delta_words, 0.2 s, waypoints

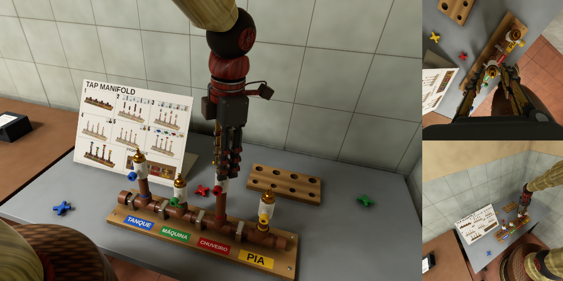R 33 385 469, 0 100 0, 33 0 -94, 41. Base. Camera 638, 1 57 82, 100 -2 0

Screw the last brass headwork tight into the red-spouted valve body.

R right 1 ccw 1 close 40
